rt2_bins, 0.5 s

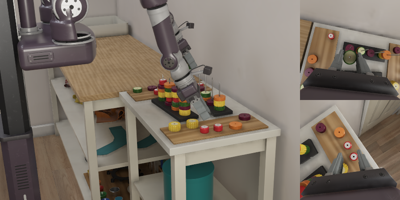R 479 -255 77, 47 -18 -87, -39 -92 -1, 45. L 573 94 156, 51 1 -86, 2 -100 0, 40. Base. Camera -131 -1592 638, 28 90 -33, 95 -31 -4

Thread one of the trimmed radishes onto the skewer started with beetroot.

0 125 123 119 128 128 128 134 128 125 129 128 128 128 152 128 128 128
